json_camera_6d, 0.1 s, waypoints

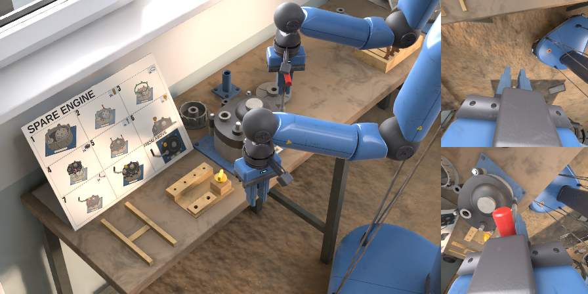R 169 -159 1888, 0 72 70, 100 -6 6, 10. L 83 115 1628, 0 72 69, 88 -33 33, 19. Base. Camera 1402, 0 -72 -70
{"right": {"position": [0.169, -0.159, 1.888], "rotation": [-0.081, -0.694, 0.716, 0.997, -0.059, 0.056], "gripper": 0.010}, "left": {"position": [0.083, 0.115, 1.628], "rotation": [-0.467, -0.612, 0.638, 0.884, -0.327, 0.334], "gripper": 0.019}, "base": [0.000, 0.000, 0.000]}

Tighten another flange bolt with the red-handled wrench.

{"right": {"position": [0.170, -0.158, 1.888], "rotation": [0.574, -0.570, 0.587, 0.819, 0.396, -0.415], "gripper": 0.000}, "left": {"position": [0.083, 0.115, 1.628], "rotation": [-0.459, -0.618, 0.638, 0.889, -0.320, 0.328], "gripper": 0.019}, "base": [0.000, 0.000, 0.001]}
